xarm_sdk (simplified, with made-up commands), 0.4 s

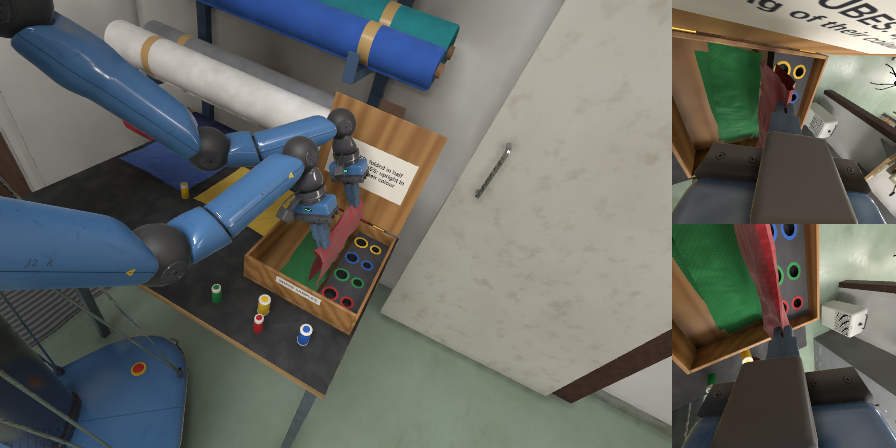R 603 88 199, 35 -26 -90, 72 -54 44, 2. L 724 244 197, 34 -27 -90, 71 -55 43, 2. Base. Camera 394 -413 753, 31 68 -67, 95 -21 22
right.set_servo_cartesian([602.5, 87.5, 199.0, 154.1, -0.1, 52.9])
right.set_gripper_position(20)
left.set_servo_cartesian([723.6, 243.6, 197.5, 154.3, 0.3, 52.1])
left.set_gripper_position(19)
base.move(0.0, 0.0, 0.0)

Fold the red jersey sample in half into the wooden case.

right.set_servo_cartesian([616.9, 79.7, 162.8, 157.1, 0.0, 52.8])
right.set_gripper_position(0)
left.set_servo_cartesian([738.5, 235.6, 161.8, 156.9, 0.3, 52.1])
left.set_gripper_position(0)
base.move(-0.3, 0.0, 0.0)
